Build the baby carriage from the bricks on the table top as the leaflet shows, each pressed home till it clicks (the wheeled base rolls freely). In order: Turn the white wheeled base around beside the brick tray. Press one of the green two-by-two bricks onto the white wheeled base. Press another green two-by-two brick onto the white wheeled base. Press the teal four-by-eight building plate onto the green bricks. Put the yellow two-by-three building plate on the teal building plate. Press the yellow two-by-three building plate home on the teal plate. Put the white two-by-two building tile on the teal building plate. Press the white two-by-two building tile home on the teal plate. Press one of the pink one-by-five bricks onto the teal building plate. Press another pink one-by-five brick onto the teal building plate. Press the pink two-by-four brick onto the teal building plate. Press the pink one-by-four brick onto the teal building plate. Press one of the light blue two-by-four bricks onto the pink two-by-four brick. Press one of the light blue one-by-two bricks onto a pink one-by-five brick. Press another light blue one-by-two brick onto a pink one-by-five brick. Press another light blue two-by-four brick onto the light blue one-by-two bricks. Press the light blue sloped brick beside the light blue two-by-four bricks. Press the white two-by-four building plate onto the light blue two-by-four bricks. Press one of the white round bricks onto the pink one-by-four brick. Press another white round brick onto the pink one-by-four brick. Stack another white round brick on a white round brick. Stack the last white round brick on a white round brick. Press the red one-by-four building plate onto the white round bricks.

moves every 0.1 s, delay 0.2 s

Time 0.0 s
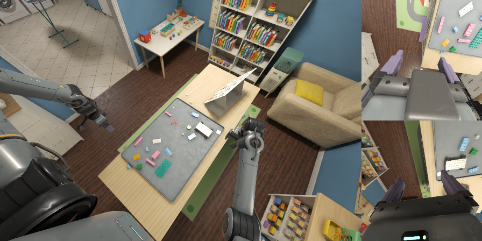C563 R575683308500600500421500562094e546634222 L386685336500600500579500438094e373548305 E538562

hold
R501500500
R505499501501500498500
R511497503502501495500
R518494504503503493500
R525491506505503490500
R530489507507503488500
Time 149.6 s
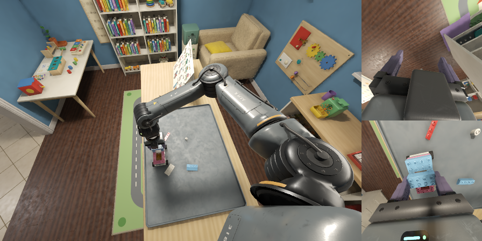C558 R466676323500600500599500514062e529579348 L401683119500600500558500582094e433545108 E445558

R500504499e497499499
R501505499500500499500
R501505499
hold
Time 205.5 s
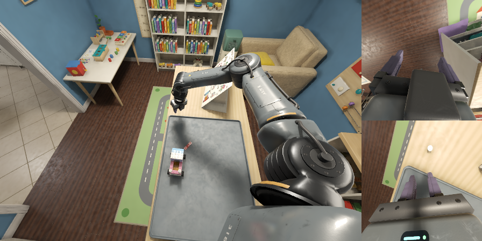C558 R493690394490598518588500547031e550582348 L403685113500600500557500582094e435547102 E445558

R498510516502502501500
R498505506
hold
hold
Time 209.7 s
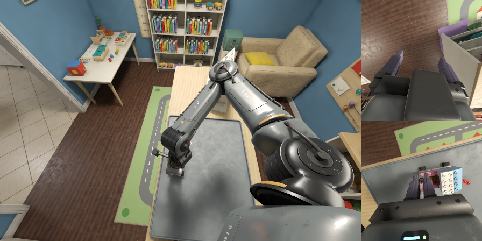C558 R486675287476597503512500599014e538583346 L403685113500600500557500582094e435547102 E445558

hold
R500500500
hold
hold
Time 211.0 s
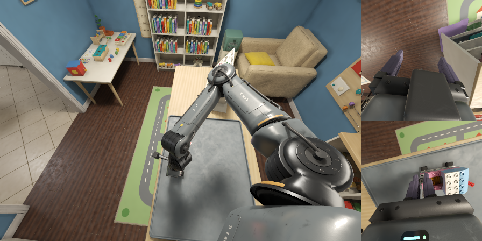C558 R486677287475597503512500599014e538585346 L403685113500600500557500582094e435547102 E445558

R500503500
R501503500
R501502500
hold
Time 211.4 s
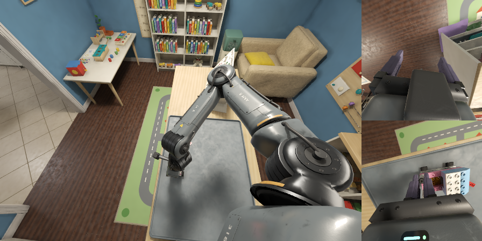C558 R486678287475597503512500599014e539586345 L403685113500600500557500582094e435547102 E445558

R500501500
hold
hold
R500503500
R501505500
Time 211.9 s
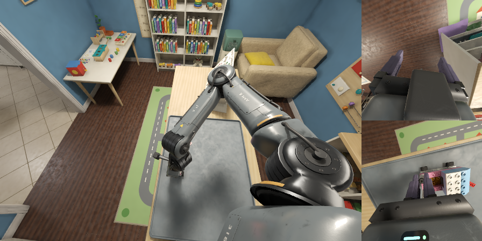C558 R486678287475597503512500599014e539586345 L403685113500600500557500582094e435547102 E445558

hold
hold
hold
R500502500500500499510
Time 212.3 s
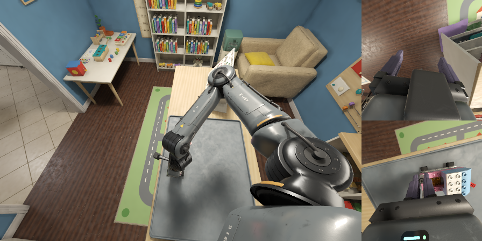C558 R486679287475597503512500599014e539586345 L403685113500600500557500582094e435547102 E445558

R500501500500500500506
R500501500500500500500
hold
hold
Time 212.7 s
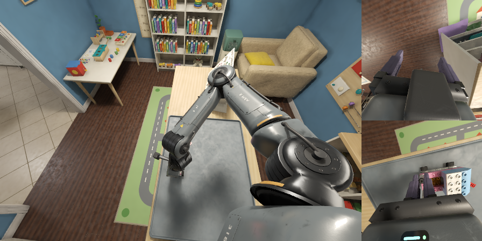C558 R486679287475597503512500599014e539586345 L403685113500600500557500582094e435547102 E445558

hold
hold
R500497500
R500493500
R499484502500499500500
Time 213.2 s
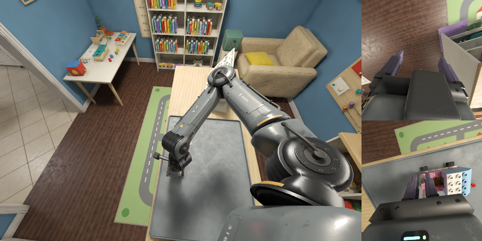C558 R486679287476597503512500599020e539586345 L403685113500600500557500582094e435547102 E445558

R496475506500496501500
R488472516500491503500
R483475526501486504500
R480483530500482504500e529484506
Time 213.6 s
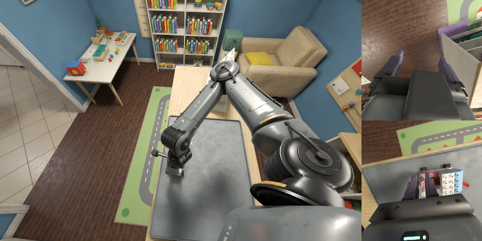C558 R483669291473596501505500600020e543580347 L403685113500600500557500582094e435547102 E445558

R479492529499482504500
R485497521499488504500
R492499511500494503500
R497500504500497501500
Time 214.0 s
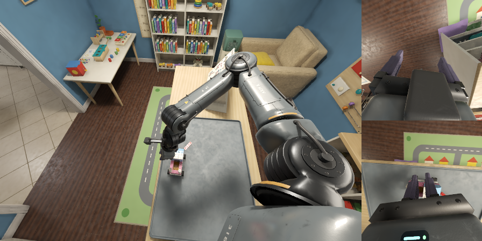C558 R475664302468595494481500598020e553576349 L403685113500600500557500582094e435547102 E445558

hold
hold
hold
B497499500
B489494500
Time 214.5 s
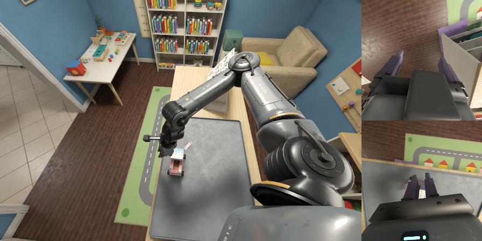C558 R474664303468594493479500598020e554576349 L403685113500600500557500582094e435547102 E445558

B477487500
B465480500
B456475500
B451472500
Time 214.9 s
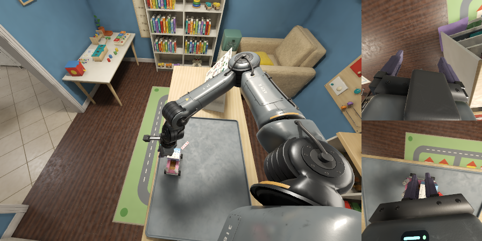C558 R481662302468594493480500598020e562573347 L407682112500600500558500581094e440545101 E445558

B449470500
B449470500
B452472500
B458476500
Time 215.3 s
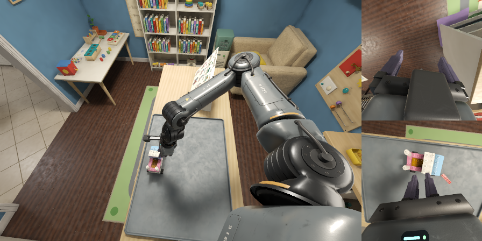C558 R481666303468594493479500598020e561578348 L409687113500600500558500582094e440549102 E445558

B466481500
B477487500
R498500500 B490494500
hold
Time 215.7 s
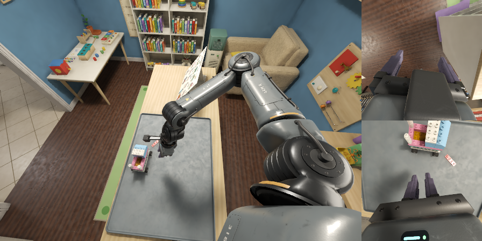C557 R478663305468594493478500598020e557574351 L407684114500600500557500582094e439546104 E445558

hold
hold
hold
hold
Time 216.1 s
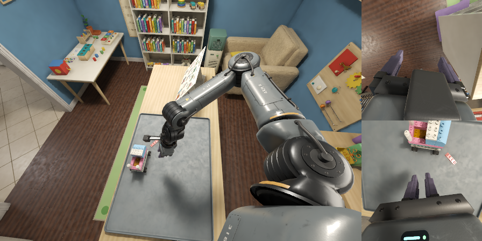C558 R473665305468594493479500598020e554576351 L400686115500600500558500582094e432548105 E445558

hold
R498502503500498500511
R495505508500495501500
R487512519499489503500
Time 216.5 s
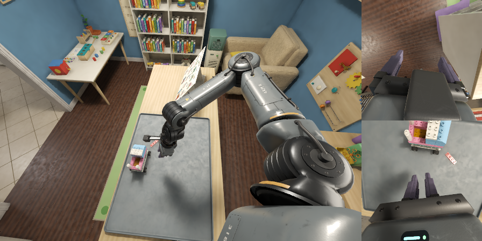C558 R473665306468594493478500598020e554576351 L400686115500600500558500582094e432548105 E445558

R480519529498483505500
R473525540497476506500
R469529546496472507500
R471530544496474507500
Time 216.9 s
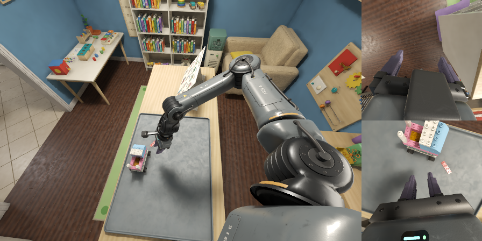C558 R465673318466592481454501589031e554580350 L401686115500600500558500582094e432548105 E445558

R476531536497478505500
R484532523498486503500
R492531512499493502500
R498528504
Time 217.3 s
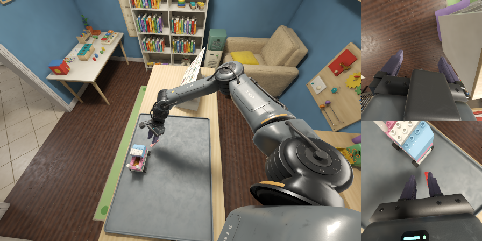C558 R454687333467588466428501570031e541586348 L400686115500600500558500582094e432548105 E445558

R500522501
R500514500
R500507500
R500503500
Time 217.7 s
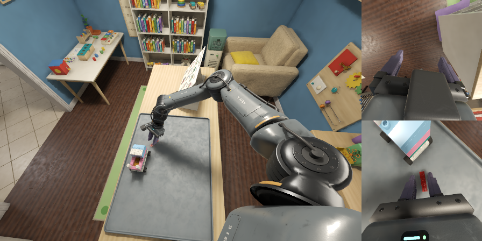C558 R454697335467588465427500568031e537591346 L400686115500600500558500582094e432548105 E445558

hold
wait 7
R499500501
hold
hold
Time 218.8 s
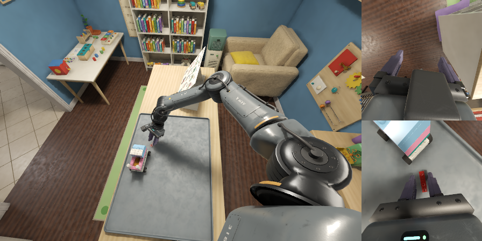C558 R454698335467588465427500568031e537592345 L400686115500600500558500582094e432548105 E445558

hold
R500505500
R500510500500499500500
R500513500
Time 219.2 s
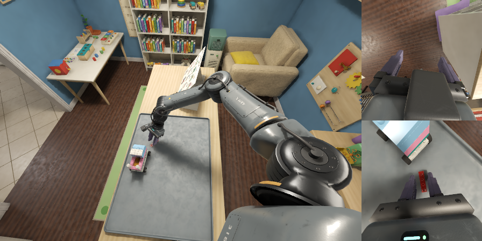C558 R454698335467588465427500568031e536592345 L400686115500600500558500582094e432548105 E445558

R500513500500500500469
R501509499
R500504500
hold
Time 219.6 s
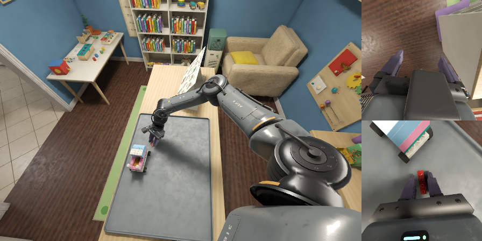C558 R454703335468588465426500568030e534595344 L400686115500600500558500582094e432548105 E445558

hold
hold
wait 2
R497496506
R494493512
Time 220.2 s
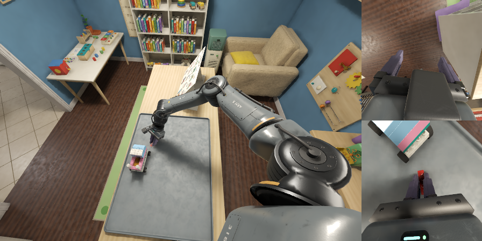C558 R454704335468588465426500568014e534595343 L400686115500600500558500582094e432548105 E445558

R492494514
R493498512
R496503507
R499505502
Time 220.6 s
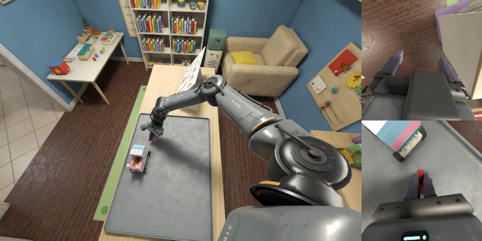C558 R451702340468588465426500568014e531594343 L400686115500600500558500582094e432548105 E445558

R501505500
R500504500
hold
hold
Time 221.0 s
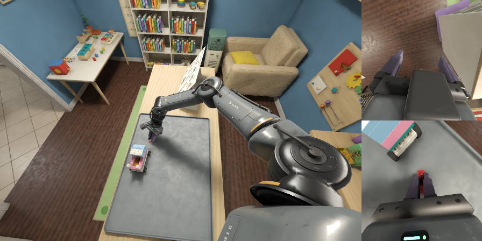C558 R451703341468588465426500568014e529596342 L400686115500600500558500582094e432548105 E445558

hold
R501500501500500500510
R501500500500500500509
R500500500
hold
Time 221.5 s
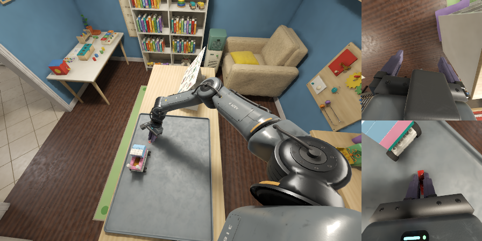C558 R451704341468588465426500568014e530596342 L400686115500600500558500582094e432548105 E445558

hold
hold
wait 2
R500496500500501500500
R500490500500502499540
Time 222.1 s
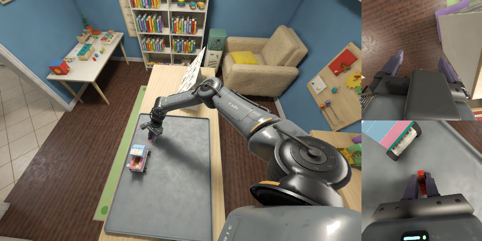C558 R450704341468588465426500568023e529596342 L400686115500600500558500582094e432548105 E445558

R500481502502509498540
R498475503504517496540e516482511
R499480504505526493540
R499488504505533491540
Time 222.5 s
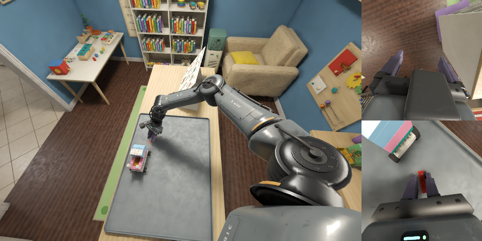C558 R450698341466589470434500575030e534590345 L400686115500600500558500582094e432548105 E445558

R500496503504536489528
R500500503503537488500
R500501502502537488500
R501501502501538488500
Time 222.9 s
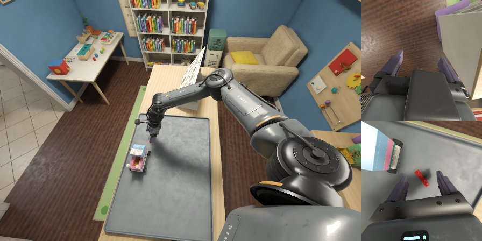C558 R450693343471595492478501598080e534590345 L400686115500600500558500582094e432548105 E445558

R502501501498538488500
R502500501496537488500
R502500500496533490500
R501500499496528492500
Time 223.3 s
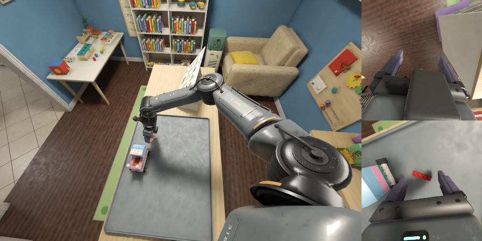C558 R451693344488599503536501593080e524592340 L400686115500600500558500582094e432548105 E445558

R502501499497519494500
R501500499498509497500
R500500500499503499500
hold
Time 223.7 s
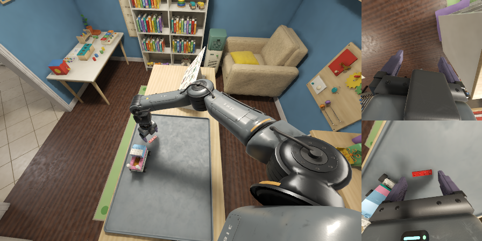C558 R451693344500600500567500575080e518594337 L400685115500600500558500582094e432548105 E445558

hold
hold
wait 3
R500509500e497503495
R501519500e495506492
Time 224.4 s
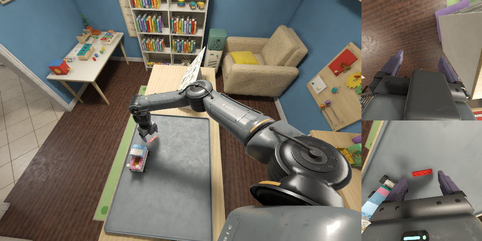C558 R451693344500600500568500574080e517594336 L400686115500600500558500582094e432548105 E445558

R501525500
R500526500500500500460
R500517500501500500460
R500508500501500500460
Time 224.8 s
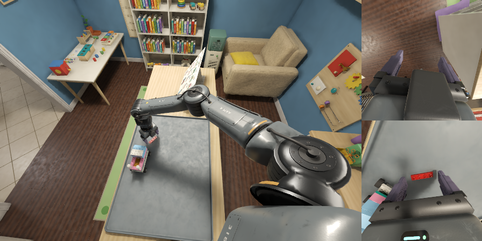C558 R452704344500600499567500574080e514600332 L400688115500600500558500582094e432550104 E445558

hold
R500500500500500500460
R500499500500500500490
R500500500500500500490
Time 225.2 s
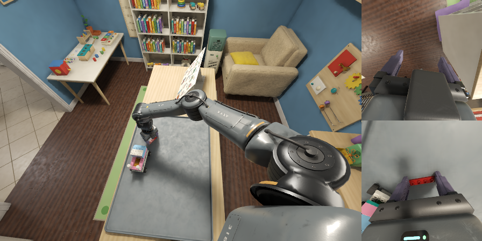C558 R452707344500600500568499574063e514601331 L400687115500600500558500582094e432550104 E445558

R500500500500500500490
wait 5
R500497500
R500492500
R500482501
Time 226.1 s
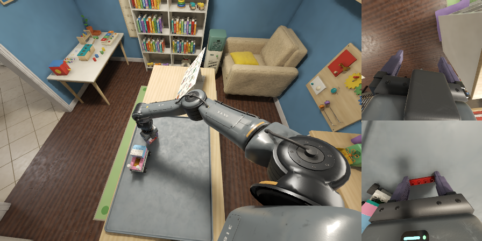C558 R452707344501600500568499574063e514601331 L400687115500600500558500582094e432550104 E445558

R500471500
R499461499499498500500
R499455497499495500500
R497454490500488500500
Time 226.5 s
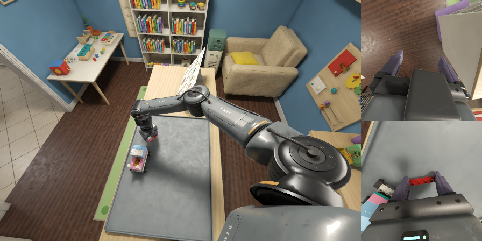C558 R451697344500600500567500574063e517595336 L400687115500600500558500582094e432550104 E445558

R495456482500479500500e499468508
R493465475500471499500e490463502
R492474471500465499500e485463497
R491486469499463500500e485474495
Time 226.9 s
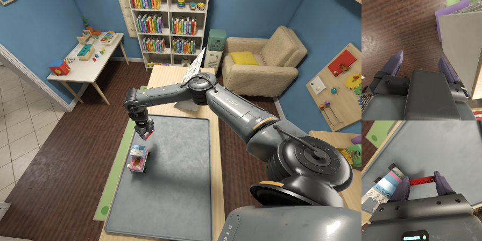C558 R450677338499600500547500588063e517581340 L400687115500600500558500582094e432550104 E445558

R492495470499463500500e487485493
R493499469500463499500e485492490
R490498469500463500500
R491500469500463500500
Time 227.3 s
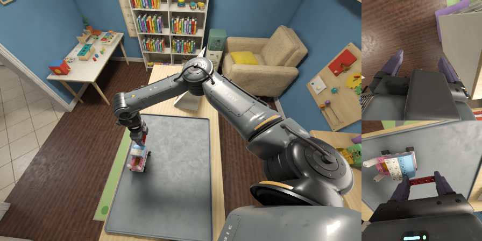C558 R446671325500600500492500600063e511572337 L401686115500600500558500582094e432549104 E445558

R492500470500463500500
R491500470499464500500
R491500469499464500500
R491500469500463500500
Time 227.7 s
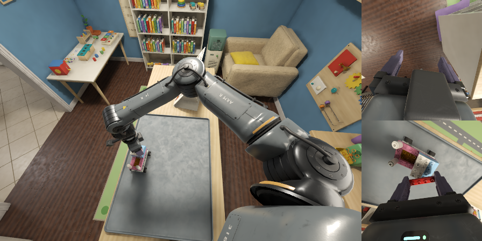C558 R442671311500600500439500579063e504570331 L400687115500600500558500582094e432549104 E445558

R491501470500464500500
R493504474500468500500
R494507479500473500500
R496508487500483500500
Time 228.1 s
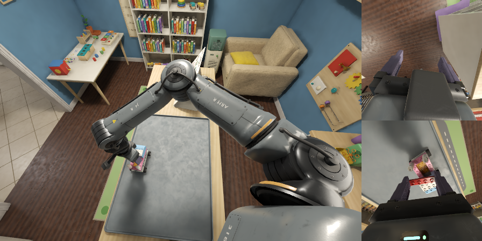C558 R438672298500600500406500535063e496567324 L400687115500600500558500582094e432549104 E445558

R498507493500492500500
hold
R500501500500499500500
R500500500
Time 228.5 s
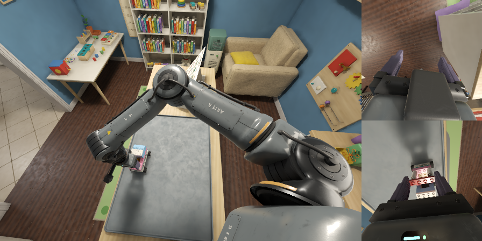C558 R437675292500600500401500513063e493568321 L400687115500600500558500582094e432549104 E445558

hold
hold
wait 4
R500502500501500501500
R500504500502500501500
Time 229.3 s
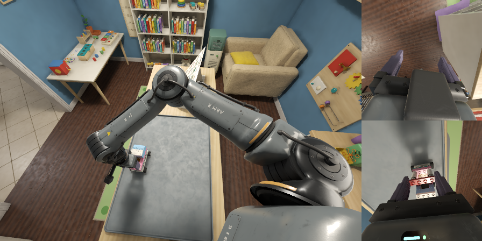C558 R437675292500600500401500513063e493568321 L400687115500600500558500582094e432549104 E445558

hold
R500502500
R500502500
R500503500
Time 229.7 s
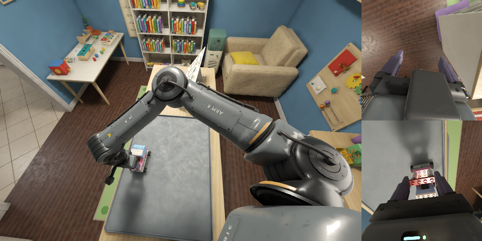C558 R437676292500600502401499513063e493569321 L400687115500600500558500582094e432549104 E445558

R500503499
R500502499
hold
R500501500
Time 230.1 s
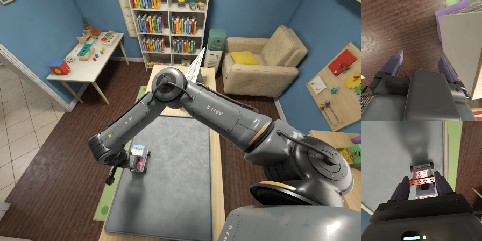C558 R437677292500600502401499513063e493569320 L400687115500600500558500582094e432549104 E445558

hold
hold
hold
R501504500
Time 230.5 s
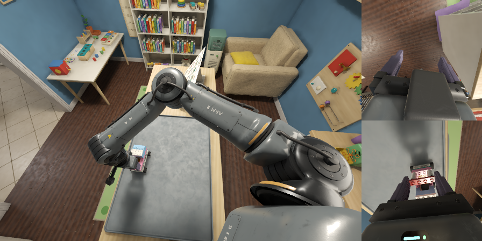C558 R437677292500600502401499513063e493570320 L400687115500600500558500582094e432549104 E445558

R501506500
R501505499
hold
hold
hold
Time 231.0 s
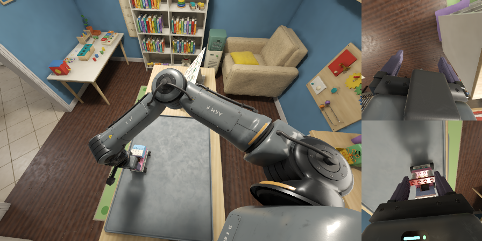C558 R437678292500600502401499513063e493570320 L400687115500600500558500582094e432549104 E445558

hold
R501502500500500500510
R500501500500500500506
hold
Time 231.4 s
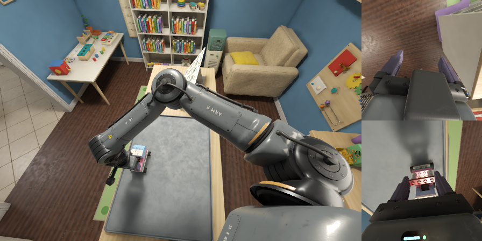C558 R437678292500600502401499513063e493570320 L400687115500600500558500582094e432549104 E445558

hold
hold
R500500500
hold
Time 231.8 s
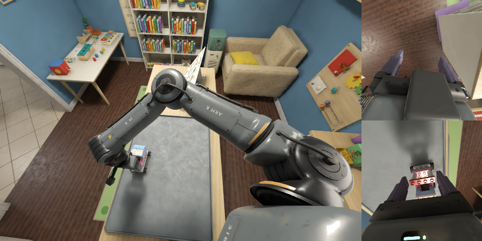C558 R437678292500600502401499513069e493570320 L400687115500600500558500582094e432549104 E445558

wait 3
R500497500
R501492501500500500511
R506480505
R514467511
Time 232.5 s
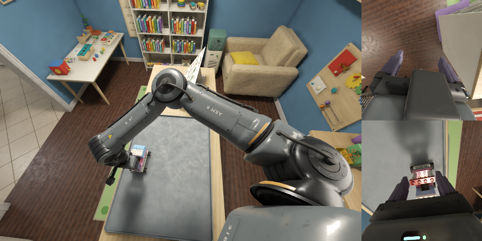C558 R437676292500600502401499513069e493569321 L400687115500600500558500582094e432549104 E445558

R527458522
R539454530499500499500
R543458532
R539465530
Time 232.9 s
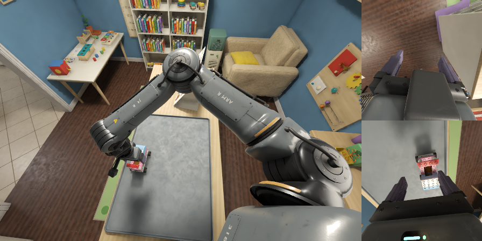C558 R448659301500600502401499513080e506557332 L400687115500600500558500582094e432549104 E445558

R527478520
R514489510
hold
R501499501
